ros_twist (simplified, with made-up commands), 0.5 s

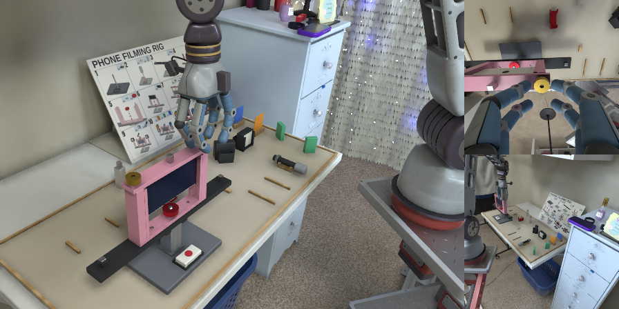R 780 -91 1073, -6 8 -99, -80 -60 0, 31, tips 18 -24 147, 18 23 147, -18 23 147, -18 -23 146. Base. Camera 940 519 1429, -28 -80 -52, -96 28 7

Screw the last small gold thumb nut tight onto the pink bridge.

twist: {linear: {x: -0.011, y: -0.032, z: 0.000}, angular: {x: 0.00, y: 0.00, z: 2.07}}
gripper: {position: 0.031}
thumb: {thumb_x: 0.000, thumb_y: 0.000, thumb_z: 0.000}
index: {index_x: 0.000, index_y: 0.000, index_z: 0.000}
middle: {middle_x: 0.000, middle_y: 0.000, middle_z: 0.000}
ring: {ring_x: 0.000, ring_y: 0.000, ring_z: 0.000}
cmd_vel: {linear: {x: 0.000, y: 0.000}, angular: {z: 0.000}}
